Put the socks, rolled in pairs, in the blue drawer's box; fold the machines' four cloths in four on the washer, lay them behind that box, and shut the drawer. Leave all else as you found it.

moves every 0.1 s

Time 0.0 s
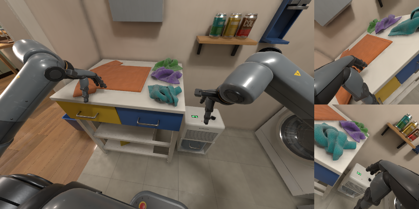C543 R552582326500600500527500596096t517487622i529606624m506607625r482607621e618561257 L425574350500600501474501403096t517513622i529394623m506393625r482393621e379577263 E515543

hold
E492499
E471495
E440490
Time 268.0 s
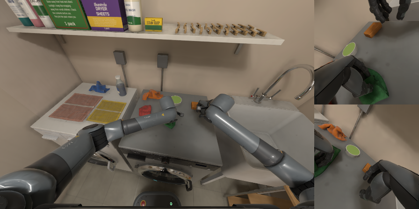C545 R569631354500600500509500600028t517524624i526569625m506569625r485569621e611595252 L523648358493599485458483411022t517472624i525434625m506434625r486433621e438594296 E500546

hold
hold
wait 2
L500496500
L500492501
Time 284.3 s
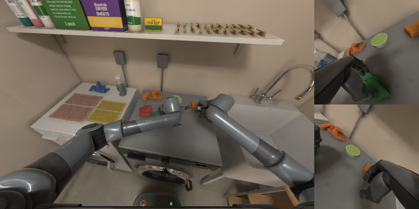C545 R569631354500600500509500600028t517524624i526569625m506569625r485569621e611595252 L515639356502600493525493403052t517488624i527419625m506418625r484419621e438594296 E500546

L502500491503501500500
L502500491503501500500
L503500490503501501500
L503500491503500501500
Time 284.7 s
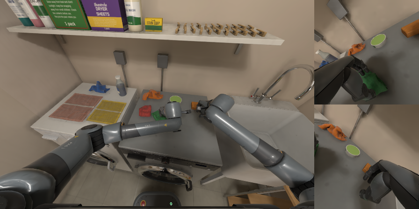C545 R569631354500600500509500600028t517524624i526569625m506569625r485569621e611595252 L516639352501600498524498403052t517488624i527419625m506418625r484419621e436595295 E500546

L502501492503500501500
L502503492504501501500
L501506494506500502500
L501508496508500502500
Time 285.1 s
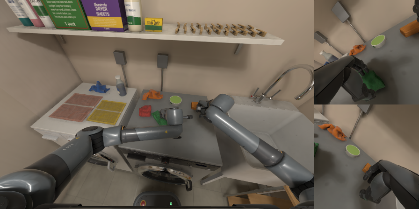C545 R569631354500600500509500600028t517524624i526569625m506569625r485569621e611595252 L517641349499600505524506403052t517488624i527419625m506418625r484419621e436596294 E500546

L501510497509500502500
L500511498509500502500
L500511499508500502500
L500511499507500502500
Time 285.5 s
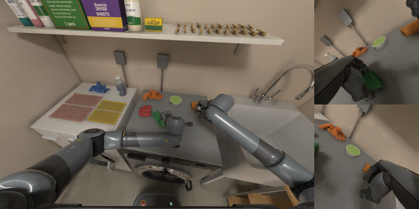C545 R569631354500600500509500600028t517524624i526569625m506569625r485569621e611595252 L517645349495598518523519405052t517488624i527419625m506418625r484419621e437598293 E500546

L500510499505500501500
L500508499503500501500
L500507500
L500506500
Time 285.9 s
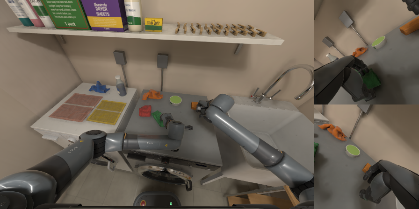C545 R569631354500600500509500600028t517524624i526569625m506569625r485569621e611595252 L517649349494597522523523405052t517488624i527419625m506418625r484419621e437599292 E500546

L499506500499500499500
L499506500
L500504500499500500500e500498502
Lm500501500
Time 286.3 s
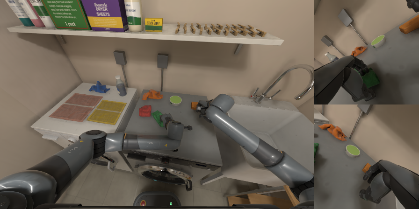C545 R569631355500600500509500600028t517524624i526569625m506569625r485569621e611595252 L517650349495598521523522405052t516487624i527419625m506418625r484419621e438599292 E500546

L500503501
hold
Lt501498500i500502500m500503500r500502500
L499503501t501496500m500501500r501506500
L499504502501500500500t501491499i500505499m500502499
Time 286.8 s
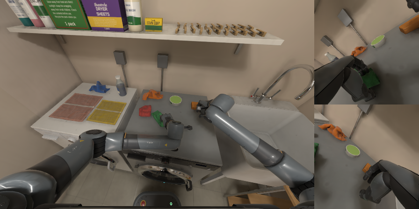C545 R569631355500600500509500600028t517524624i526569625m506569625r485569621e611595252 L517650349495598521523521405051t516487624i527420625m506420625r485420621e437599292 E500546

L499504503t501485498i499507499m500504499
L498503503r500503500
L499502503501500501500t501488498i499507499m500505500r500504500
L499502503502500501500t501490498i499508499m500506500r500505500
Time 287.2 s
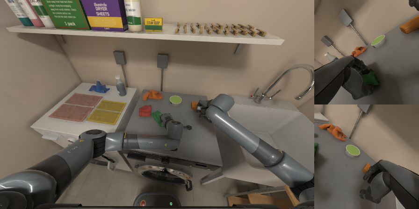C545 R569631354500600500509500600028t517524624i526569625m506569625r485569621e611595252 L517651350495597522523523405031t517473622i526426624m506424624r485425621e438599292 E500546

L499502502t501492499i499508500m500506500r500505500
L499502502501500500500t500494499i499507500m500505500r500505500
L499502502501500500500t500495499i500506499m500505499r500505500
L499502502501500500500t500495499i499507499m500506500r500505500
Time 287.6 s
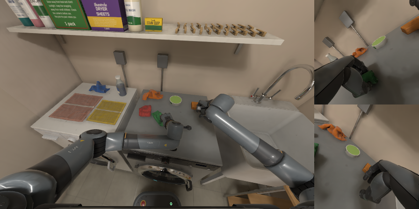C545 R569631355500600500509500600028t517524624i526569625m506569625r485569621e611595252 L516651352494597525523525406018t518466621i525433624m506429624r485430621e438599292 E500546

L499503502502500501500t500495499r500504500
L499503502502500501500m500504500r500504500
L499503502502500500500t500494499i500506499m500504499r500504500
L499503502502500500500m500504499
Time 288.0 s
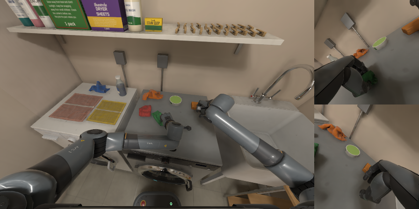C545 R569631355500600500509500600028t517524624i526569625m506569625r485569621e611595252 L516651353493596528522529407012t518464621i525436624m506433624r486435621e438599292 E500546

L498503502503500501500r500503500
L498503503503500501500t500494499i500506499m500504500r500503499
L499503503504500501500t500494498
L499503502505500502500t500493498m500504499r500502500
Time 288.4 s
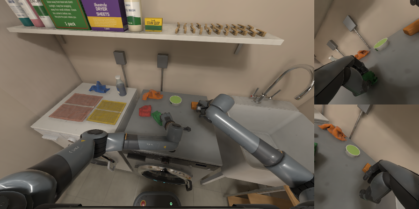C545 R569631355500600500509500600028t517524624i526569625m506569625r485569621e611595252 L516651354492594534522535409010t518463621i525437624m506435624r486439621e438599292 E500546

L499504502506500502500i499507498m500505499r500502500
L499504502507500502500t500493498r500502500
hold
Lt500492498r500502500
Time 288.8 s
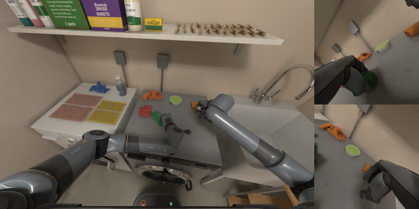C545 R569631355500600500509500600028t517524624i526569625m506569625r485569621e611595252 L516651355490590542521543412009t518462621i525438624m506436624r486440621e439599292 E500546

hold
Li499508498
Lm500505499
hold
Lt500492497r500502500
Lm500505498
Lt500491497
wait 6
L498498502493502499500
L498493503487505497500e486490506
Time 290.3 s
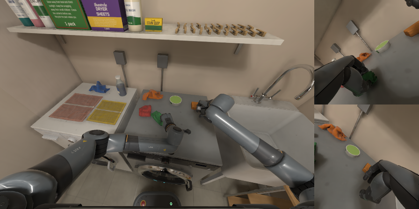C545 R569631355500600500509500600028t517524624i526569625m506569625r485569621e611595252 L515650355491592538520539410008t518462621i525438625m506437624r486441622e438599292 E500546

L498490502485507497500
L499489501485507498500i499508497
L501490497485507498500
L502491495486508499500
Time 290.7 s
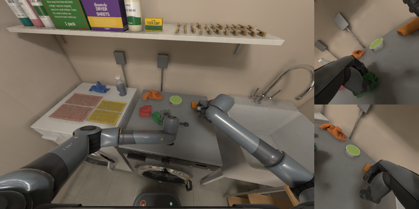C545 R569631354500600500509500600028t517524624i526569625m506569625r485569621e611595252 L516647354497598517511517402008t518463622i525439624m506437624r486442621e433595294 E500546

L502493493486509500500
L503494492486509500500m500504499
L502494492487508499500
L502495492487508500500e496491506
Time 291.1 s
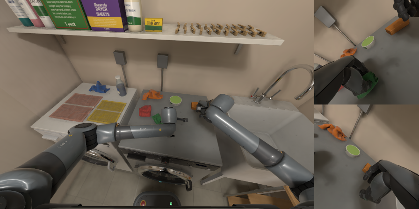C545 R569631354500600500509500600028t517524624i526569625m506569625r485569621e611595252 L517644350499600497498497400008t518463622i525439624m506438624r486442621e430592296 E500546

L503495492487509500500
L503495493488508500500
L501497496492505500500r500501500
L500499498
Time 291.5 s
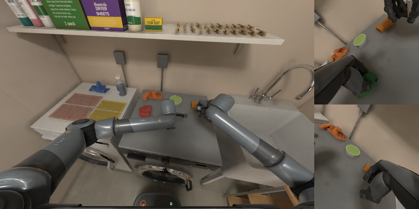C545 R569631354500600500509500600028t517524624i526569625m506569625r485569621e611595252 L517642346497598481487480403008t518463622i525439624m506438624r486442621e430589298 E500546

hold
hold
hold
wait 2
L498501501496496500500
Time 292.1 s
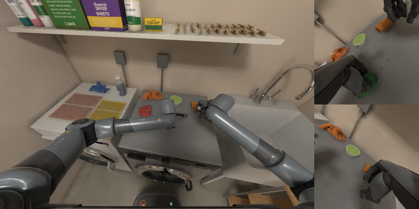C545 R569631354500600500509500600028t517524624i526569625m506569625r485569621e611595252 L517642346497598480488479403008t518463622i525439624m506438624r487443621e430589298 E500546

L495501503492492500500
L494501504490490500500
L495501504490490499500
L495501503490491500500
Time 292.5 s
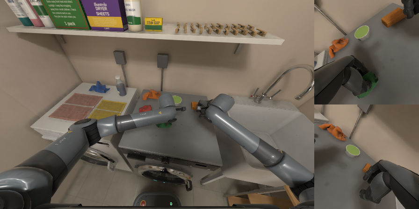C545 R569631354500600500509500600028t517524624i526569625m506569625r485569621e611595252 L515643347502594465502465406008t518463622i525440624m506438624r487443621e432589298 E500546

L495501503490491500500
L495500504491490500500
L495501504491490500500
L494503504490490499500m500504499
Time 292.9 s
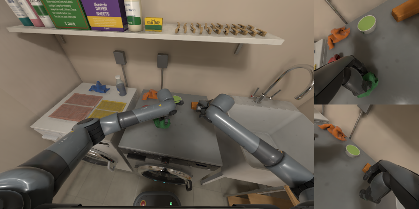C545 R569631354500600500509500600028t517524624i526569625m506569625r485569621e611595252 L513643349508588452515452414008t517463622i525440624m506438624r487443621e436589299 E500546

L494504504490490498500
L494504505491489497500
L494504505492489497500i499507498
L494504505492490498500
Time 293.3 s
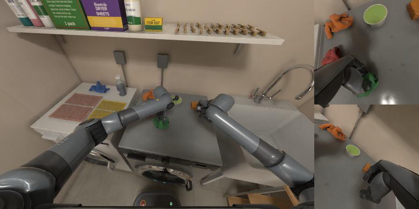C545 R569631354500600500509500600028t517524624i526569625m506569625r485569621e611595252 L511645350520580443526440425007t517463622i525440624m506439624r487443621e437590299 E500546

L495504505493491498500
L496503505494492498500t502489496
L495504504496493499500
L495503504498495499500
